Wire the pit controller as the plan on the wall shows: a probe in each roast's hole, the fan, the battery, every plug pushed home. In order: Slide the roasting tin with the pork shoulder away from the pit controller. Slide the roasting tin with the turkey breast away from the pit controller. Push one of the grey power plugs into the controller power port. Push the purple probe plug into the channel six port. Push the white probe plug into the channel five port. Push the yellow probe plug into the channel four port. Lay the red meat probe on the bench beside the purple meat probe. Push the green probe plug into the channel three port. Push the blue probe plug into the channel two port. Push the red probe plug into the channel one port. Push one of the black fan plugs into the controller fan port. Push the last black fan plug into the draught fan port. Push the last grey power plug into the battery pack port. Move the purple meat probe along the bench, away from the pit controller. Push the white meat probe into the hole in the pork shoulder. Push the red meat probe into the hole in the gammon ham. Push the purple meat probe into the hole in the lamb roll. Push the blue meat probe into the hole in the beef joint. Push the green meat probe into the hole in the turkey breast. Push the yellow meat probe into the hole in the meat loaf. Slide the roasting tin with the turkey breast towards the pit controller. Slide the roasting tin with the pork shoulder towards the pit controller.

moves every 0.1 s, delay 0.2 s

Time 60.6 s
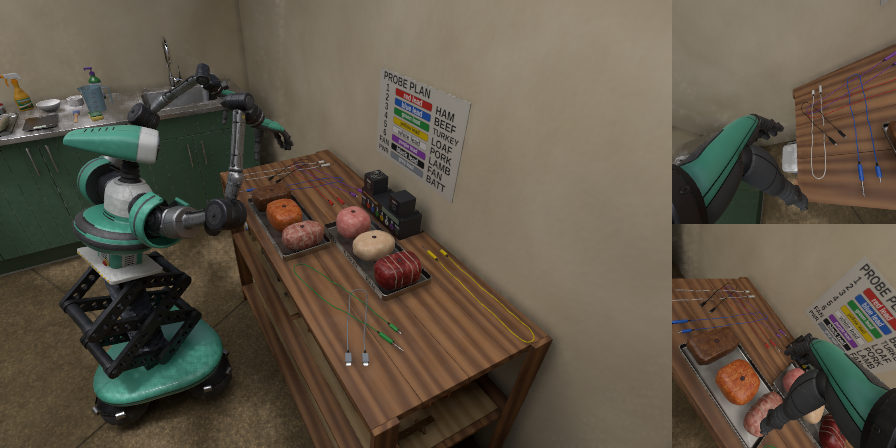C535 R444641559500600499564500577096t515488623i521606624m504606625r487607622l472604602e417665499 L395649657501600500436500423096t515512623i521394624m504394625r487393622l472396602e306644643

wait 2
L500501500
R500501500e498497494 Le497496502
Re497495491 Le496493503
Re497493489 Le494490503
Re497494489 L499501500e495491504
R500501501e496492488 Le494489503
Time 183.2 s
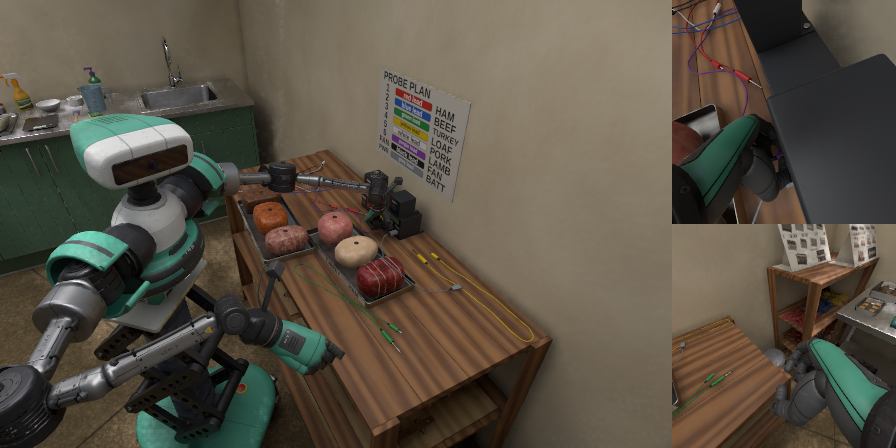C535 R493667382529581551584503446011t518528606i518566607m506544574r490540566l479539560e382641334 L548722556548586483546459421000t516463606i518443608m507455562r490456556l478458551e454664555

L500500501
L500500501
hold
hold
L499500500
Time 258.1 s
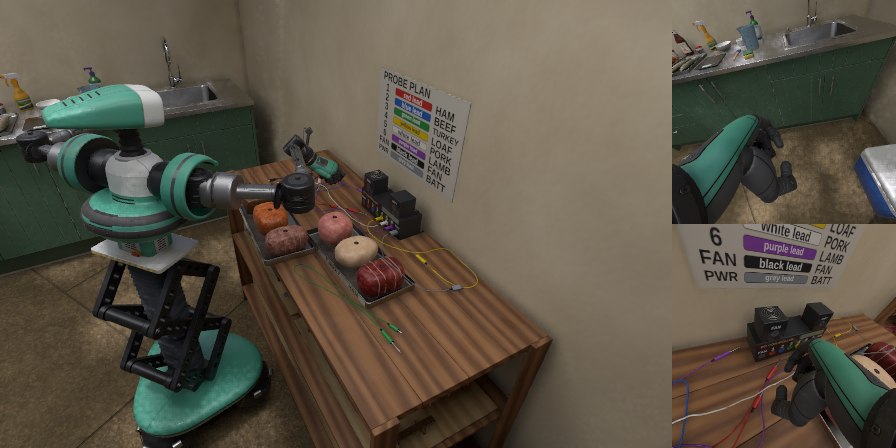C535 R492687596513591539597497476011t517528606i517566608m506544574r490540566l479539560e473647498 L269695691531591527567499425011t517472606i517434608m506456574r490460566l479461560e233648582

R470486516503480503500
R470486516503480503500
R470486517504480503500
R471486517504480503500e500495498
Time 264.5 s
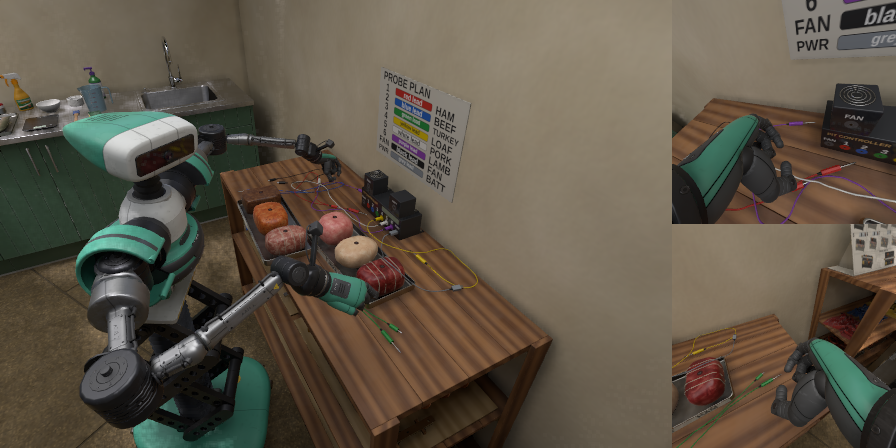C535 R509667412518580557594504466011t517528606i517566608m506544574r490540566l479539560e409645340 L506695601536592482456500410011t517472606i517434608m506456574r490460566l479461560e394647592

hold
hold
hold
hold
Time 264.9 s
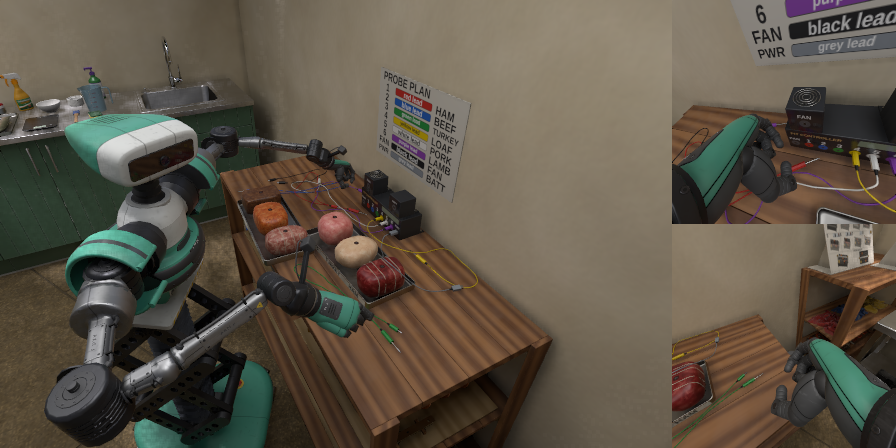C535 R507666405520580556592503462011t517528606i517566608m506544574r490540566l479539560e406645338 L513695593535592481452500412011t517472606i517434608m506456574r490460566l479461560e399647590

hold
L500509499
L499521499
L499534499
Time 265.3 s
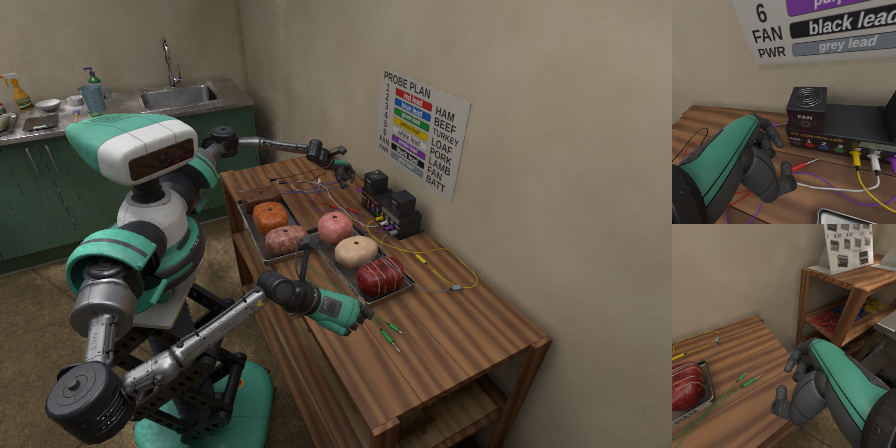C535 R507666405520581556592503462011t517528606i517566608m506544574r490540566l479539560e406645338 L513695593535592481452500412011t517472606i517434608m506456574r490460566l479461560e399647590

L499540498500499499500
L499539498
L499533498
L499526499
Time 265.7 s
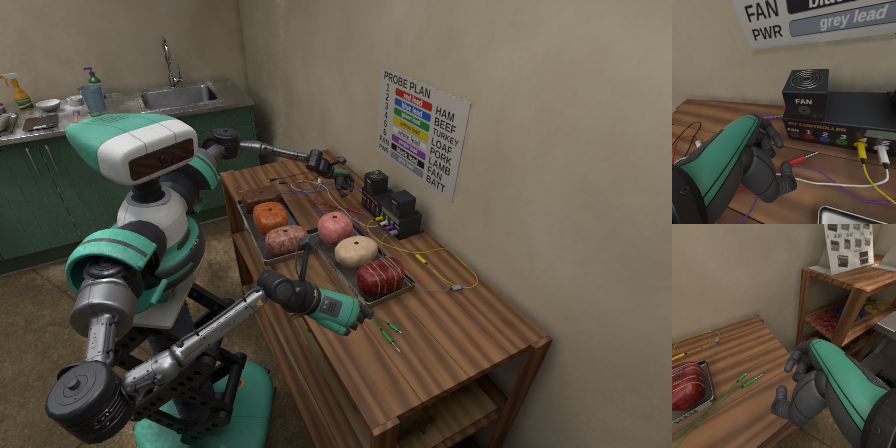C535 R507666405520581556592503462011t517528606i517566608m506544574r490540566l479539560e406645338 L512710593536591481453500412011t517472606i517434608m506456574r490460566l479461560e400650590

L500520500
L500511501
hold
hold
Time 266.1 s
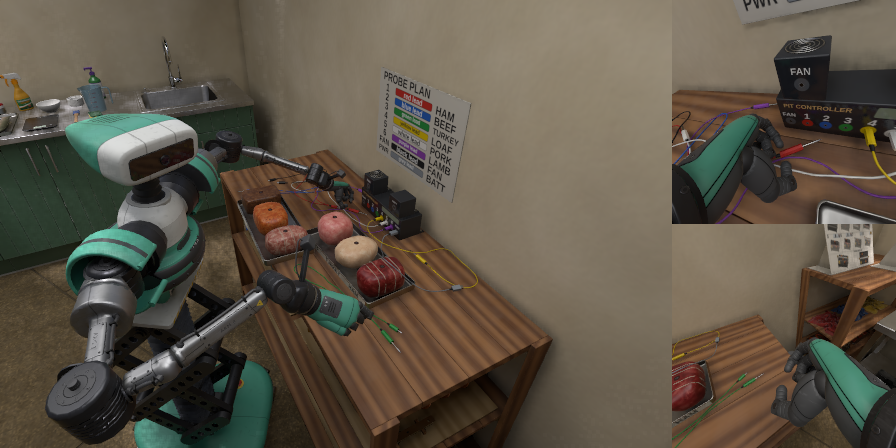C535 R507666405520581556592503462011t517528606i517566608m506544574r490540566l479539560e406645338 L512720593536591481453500412011t517472606i517434608m506456574r490460566l479461560e402652590

hold
hold
hold
L500499499
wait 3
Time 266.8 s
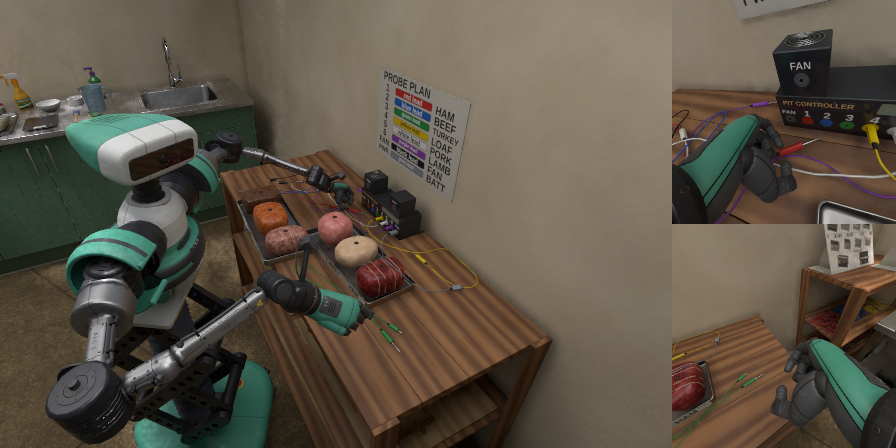C535 R507666405520581556592503462011t517528606i517566608m506544574r490540566l479539560e406645338 L512720592536591481453500412011t517472606i517434608m506456574r490460566l479461560e402652590

L504507506500499500500
L507514511500498500500
L507519511
L505517508500498500500
L502514505
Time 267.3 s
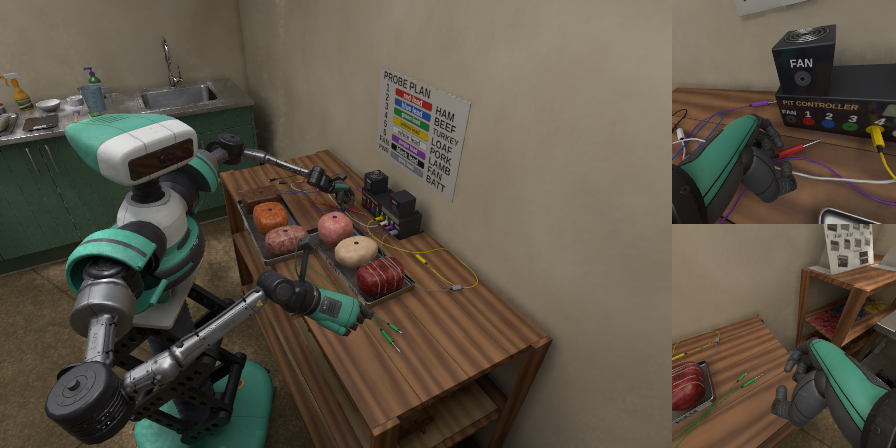C535 R507666405520581556592503462011t517528606i517566608m506544574r490540566l479539560e406645338 L514723595536591481454500411011t517472606i517434608m506456574r490460566l479461560e404655589

L501511502
L500506501
hold
Lt500500501
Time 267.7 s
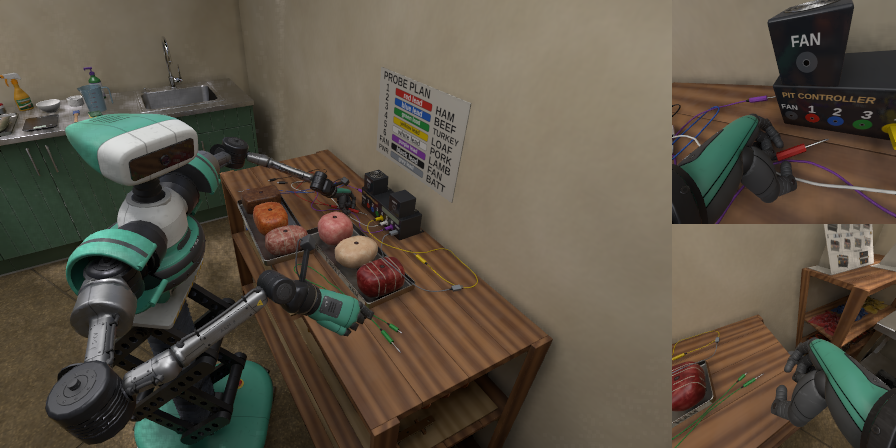C535 R507666405520581556592503462011t517528606i517566608m506544574r490540566l479539560e406645338 L515728597537591482456500410011t517472606i517434607m506456574r490460566l479461560e406657588

hold
Li500500501
L500500499
L501497499
L504497498t500501501
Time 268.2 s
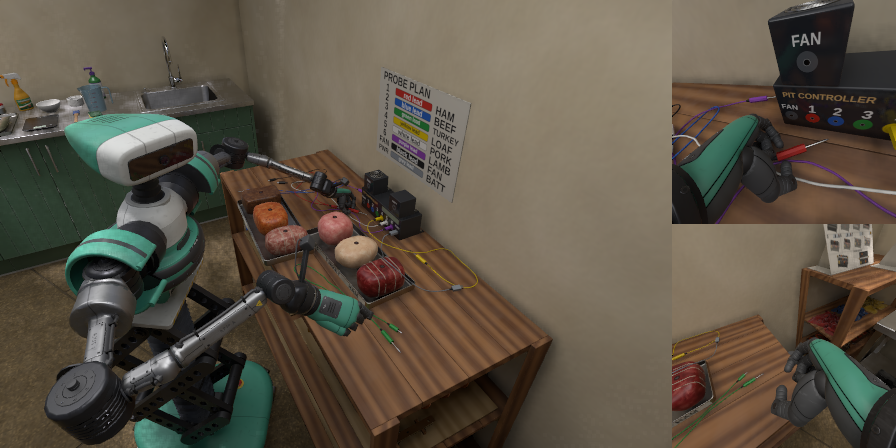C535 R507666405520581556592503462011t517528606i517566608m506544574r490540566l479539560e406645338 L515728597537591482456500410011t517471606i518434608m506456574r490460566l479461560e406657588

L506497497
L504498497
Lt500500499
L500500500
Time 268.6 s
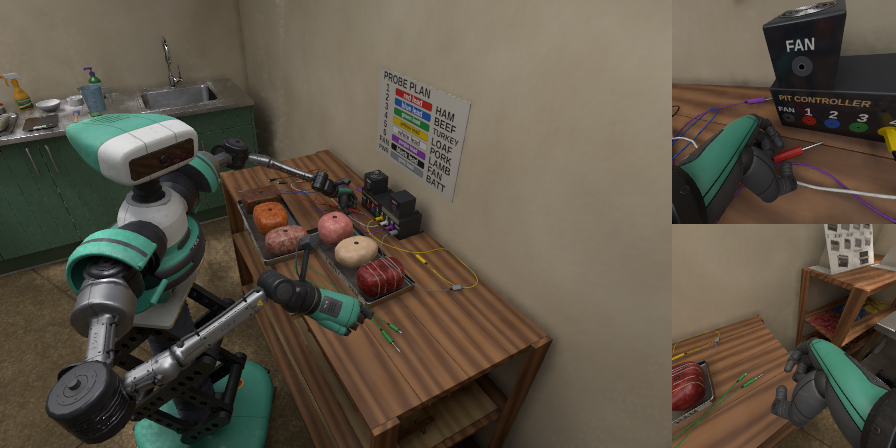C535 R507666405520581556592503462011t517528606i517566608m506544574r490540566l479539560e406645338 L517727596536591482456500410012t517472607i517434608m506456574r490460566l479461560e407657588

Li500500499
hold
Lt500498500i500503499
Lt500495500i500505500
hold
